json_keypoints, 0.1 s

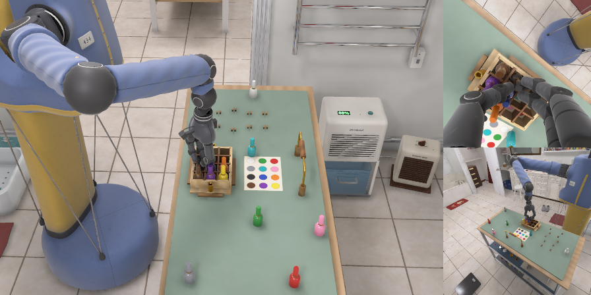R 615 -194 89, -7 2 -100, -77 64 7, 9, tips 0 -17 176, 15 17 178, -15 12 176. Base. Camera 1113 -1448 1309, -24 71 -66, 95 32 0
{"arm": {"points": [623.2, -196.6, 209.0, 625.9, -202.9, 88.3, 603.9, -184.6, 90.3], "thumb": [0.0, -17.0, 176.2], "index": [15.2, 16.8, 178.4], "middle": [-15.2, 11.5, 175.7]}, "base": [0.0, 0.0, 0.000]}

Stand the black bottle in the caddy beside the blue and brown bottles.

{"arm": {"points": [626.2, -197.1, 224.5, 633.9, -207.4, 103.4, 602.0, -180.9, 106.3], "thumb": [0.0, -25.0, 176.2], "index": [15.2, 23.8, 178.4], "middle": [-15.2, 20.5, 176.7]}}
